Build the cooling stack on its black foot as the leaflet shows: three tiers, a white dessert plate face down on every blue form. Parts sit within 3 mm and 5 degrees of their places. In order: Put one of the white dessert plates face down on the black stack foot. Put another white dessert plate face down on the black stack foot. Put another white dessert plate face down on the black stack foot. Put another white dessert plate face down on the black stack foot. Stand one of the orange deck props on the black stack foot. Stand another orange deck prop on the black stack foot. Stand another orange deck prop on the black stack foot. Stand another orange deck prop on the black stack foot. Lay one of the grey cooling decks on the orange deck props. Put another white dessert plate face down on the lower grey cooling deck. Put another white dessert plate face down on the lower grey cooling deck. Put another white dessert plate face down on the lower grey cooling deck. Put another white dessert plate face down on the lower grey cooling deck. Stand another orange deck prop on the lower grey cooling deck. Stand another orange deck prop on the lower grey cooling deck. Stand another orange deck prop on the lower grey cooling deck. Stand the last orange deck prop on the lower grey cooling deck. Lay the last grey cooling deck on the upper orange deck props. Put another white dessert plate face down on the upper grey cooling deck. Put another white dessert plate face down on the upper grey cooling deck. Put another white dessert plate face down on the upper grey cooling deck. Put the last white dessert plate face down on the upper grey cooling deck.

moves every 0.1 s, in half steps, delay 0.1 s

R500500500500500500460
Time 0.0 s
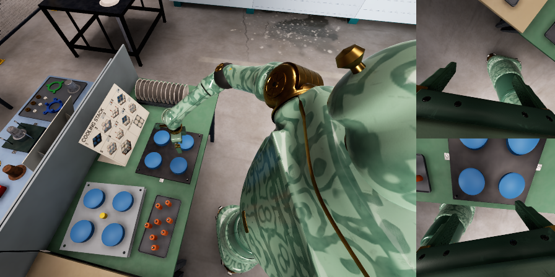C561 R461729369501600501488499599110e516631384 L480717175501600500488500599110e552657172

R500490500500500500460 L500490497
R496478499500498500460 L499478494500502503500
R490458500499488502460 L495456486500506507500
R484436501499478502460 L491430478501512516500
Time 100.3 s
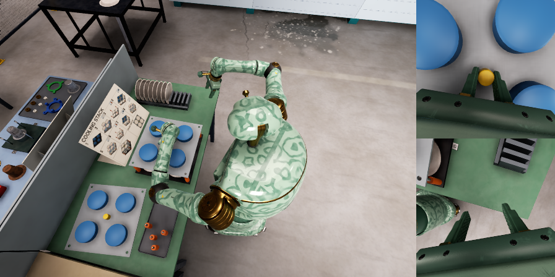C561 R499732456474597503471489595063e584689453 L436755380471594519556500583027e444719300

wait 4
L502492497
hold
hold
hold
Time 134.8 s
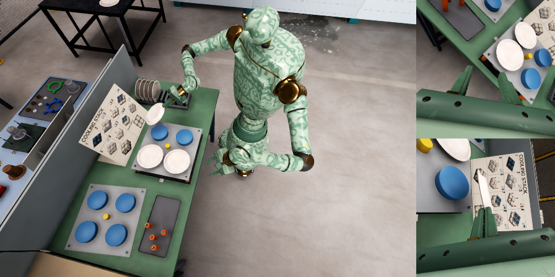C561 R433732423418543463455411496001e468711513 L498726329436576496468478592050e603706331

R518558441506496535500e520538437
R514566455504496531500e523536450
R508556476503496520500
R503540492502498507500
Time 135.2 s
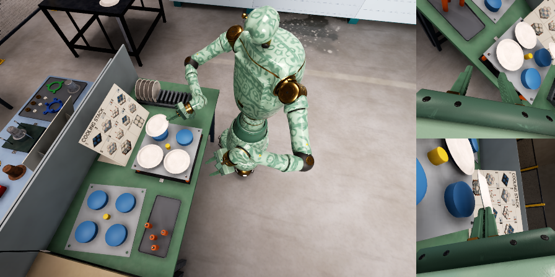C561 R437745411411523462479403491001e473718501 L498726329436576496468477592050e603706331

R500522500
hold
R499502502500500500500
hold
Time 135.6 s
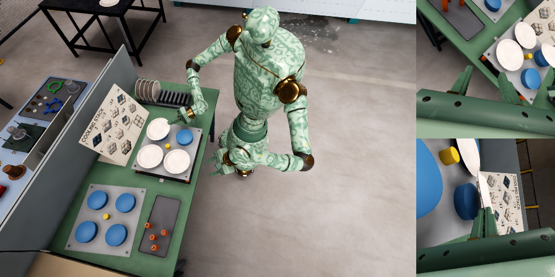C561 R437748410410522461481402491001e474719501 L498726329436576496468477592050e603706331

hold
R499510502
R499520502
R500524500
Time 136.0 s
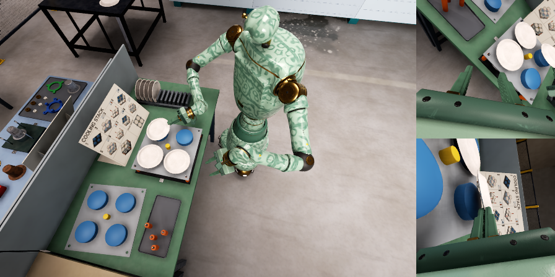C561 R437750410410522461480402491001e474720501 L498726329436576496468477592050e603706331

R500524500
R502520501
R502516501
R502510501
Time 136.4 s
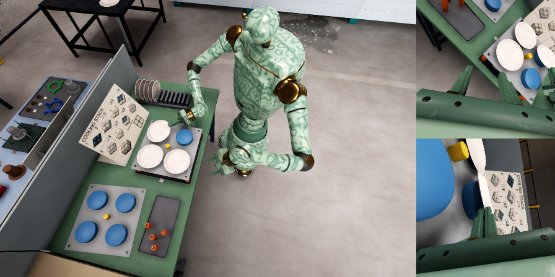C561 R437755410410521461481402491001e476722500 L498726329436576496468477592050e603706331

hold
hold
R500498500
R500498500499500502540
R500498500499500502540
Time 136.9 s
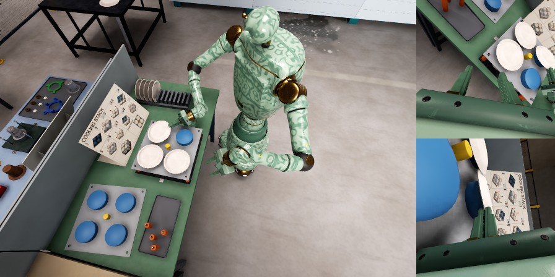C561 R437756410410521461481402491001e476722500 L498726329436576496468477592050e603706331

R502500501500500500540
R502500501500500500522
hold
R500498500
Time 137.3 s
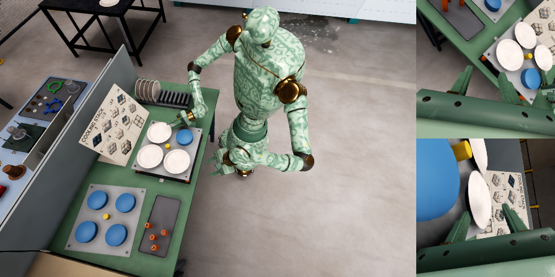C561 R437756410410521461481402491063e476722500 L498726329436576496468477592050e603706331

R502498501
R512494507
R522492517501500498500e498500516
R507484543498502489500e487488543
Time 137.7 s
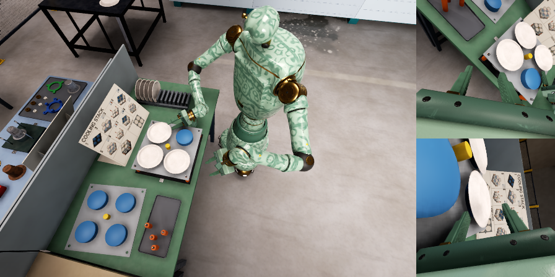C561 R439755412410521461481402491063e476722502 L498726329436576496468477592050e603706331

R485476569496504479500e478474571
R472478579495504471500
R470482580494504465500
R468486579495506464500
